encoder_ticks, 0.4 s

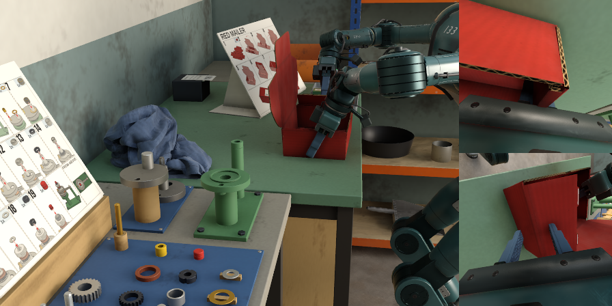R joints 78 49 -79 110 -76 58 -123, 434 -61 85, 3 66 -75, 1 75 66, 50. L joints 97 52 -111 126 59 -69 80, 444 189 18, 43 -1 -90, 2 100 0, 9. Torso joints 288. Base. Camera 309 1572 523, 23 -91 -34, -97 -24 -3
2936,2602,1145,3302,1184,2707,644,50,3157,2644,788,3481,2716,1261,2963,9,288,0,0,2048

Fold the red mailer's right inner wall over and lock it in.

2962,2559,1127,3291,1153,2735,696,50,3142,2643,777,3481,2678,1272,2980,5,287,0,0,2048
